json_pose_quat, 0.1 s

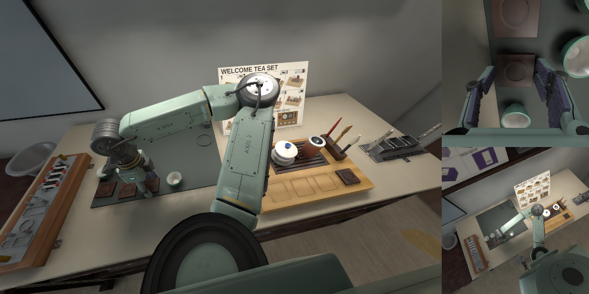R 518 195 30, 0 0 -100, 100 0 0, 65. Base. Head -11 50. Camera 232 -15 529, 63 -12 -77, -19 -98 0
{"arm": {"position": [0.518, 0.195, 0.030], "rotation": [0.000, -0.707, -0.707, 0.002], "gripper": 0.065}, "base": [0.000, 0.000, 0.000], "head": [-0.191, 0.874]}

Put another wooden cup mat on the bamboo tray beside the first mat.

{"arm": {"gripper": 0.052}}
